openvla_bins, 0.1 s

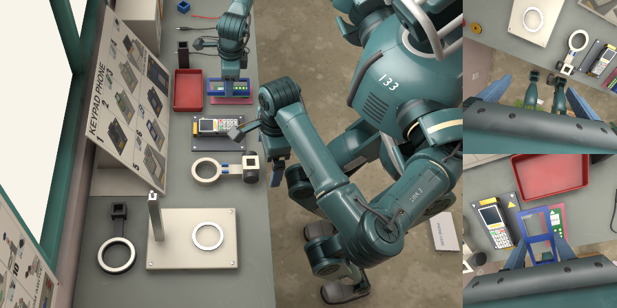R -8 -192 1445, -4 57 82, -3 -82 57, 52. L 81 11 1135, -3 56 83, -18 -82 55, 110. Base. Camera 1177, 3 -56 -82

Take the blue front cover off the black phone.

132 114 138 128 128 128 99 128 128 128 128 128 128 255 128 128 128
